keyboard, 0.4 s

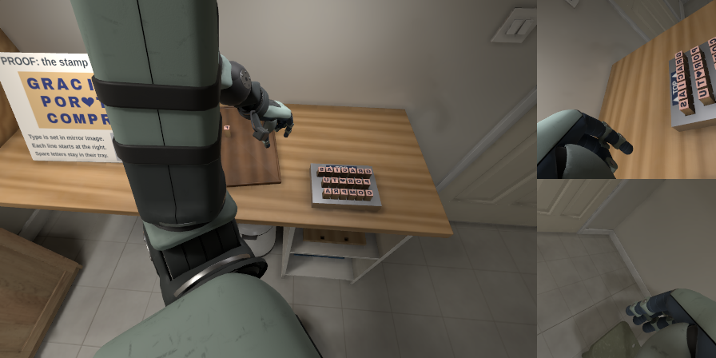R 473 378 -177, 0 100 0, 98 0 20, 81, tips 13 -10 103, 18 89 104, 3 90 105, -11 90 102. L 20 409 412, 0 100 0, -80 0 -61, 28, tips 13 -11 105, 13 -67 106, 5 -36 62, -8 -34 55. Base. Head 58 54. Camera 581, 0 81 58, 100 0 0

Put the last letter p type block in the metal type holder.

esc
